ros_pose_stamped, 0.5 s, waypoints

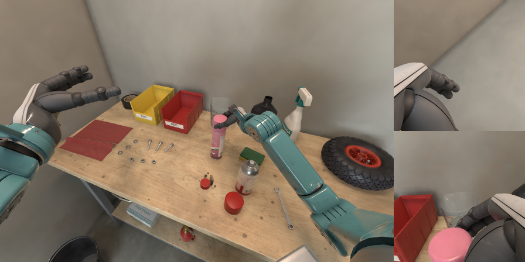R 552 -324 198, 61 46 -64, 61 -79 2, 49, tips 18 12 125, 22 76 126, 4 76 125. L 457 23 465, 44 -90 7, -90 -44 -3, 96, tips 15 12 123, 21 -106 124, 4 -106 125. Camera 108 -32 601, 70 -30 -65, -39 -92 0
right_pose: {position: {x: 0.5521, y: -0.3240, z: 0.1982}, orientation: {x: -0.857, y: -0.297, z: -0.401, w: 0.129}}
right_gripper: {position: 0.0490}
right_thumb: {thumb_x: 0.0178, thumb_y: 0.0118, thumb_z: 0.1245}
right_index: {index_x: 0.0216, index_y: 0.0755, index_z: 0.1257}
right_middle: {middle_x: 0.0043, middle_y: 0.0760, middle_z: 0.1252}
left_pose: {position: {x: 0.4568, y: 0.0228, z: 0.4654}, orientation: {x: 0.573, y: -0.368, z: 0.626, w: 0.379}}
left_gripper: {position: 0.0960}
left_thumb: {thumb_x: 0.0151, thumb_y: 0.0119, thumb_z: 0.1231}
left_index: {index_x: 0.0212, index_y: -0.1056, index_z: 0.1243}
left_middle: {middle_x: 0.0041, middle_y: -0.1061, middle_z: 0.1253}

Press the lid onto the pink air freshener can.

right_pose: {position: {x: 0.5513, y: -0.3232, z: 0.1993}, orientation: {x: -0.862, y: -0.294, z: -0.390, w: 0.133}}
right_gripper: {position: 0.0513}
right_thumb: {thumb_x: 0.0182, thumb_y: 0.0103, thumb_z: 0.1245}
right_index: {index_x: 0.0223, index_y: 0.0772, index_z: 0.1257}
right_middle: {middle_x: 0.0046, middle_y: 0.0776, middle_z: 0.1253}
left_pose: {position: {x: 0.4583, y: 0.0217, z: 0.4651}, orientation: {x: 0.574, y: -0.368, z: 0.626, w: 0.379}}
